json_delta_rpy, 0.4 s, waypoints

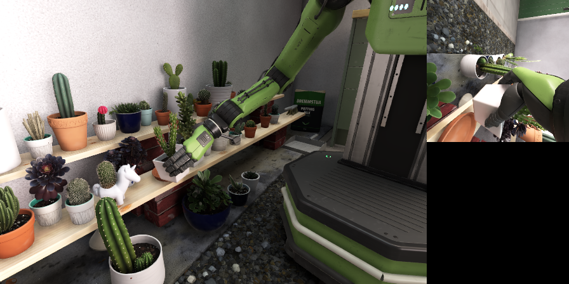R 419 -414 289, 42 -66 -63, 79 60 -10, 74, tips 15 0 126, 22 89 125, 4 88 126, -12 88 122. Camera 751 155 594, -60 -72 -34, -77 64 0

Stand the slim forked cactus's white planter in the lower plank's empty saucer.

{"arm": {"position": {"x": -25.6, "y": -64.0, "z": 2.6}, "rotation": {"roll": -0.1, "pitch": -1.1, "yaw": 8.8}, "grip": 0.61, "thumb": {"thumb_x": -2.1, "thumb_y": 31.1, "thumb_z": 0.0}, "index": {"index_x": -1.4, "index_y": -24.0, "index_z": -1.3}, "middle": {"middle_x": 0.6, "middle_y": -14.2, "middle_z": -2.6}, "ring": {"ring_x": 0.6, "ring_y": -7.4, "ring_z": -0.6}}}
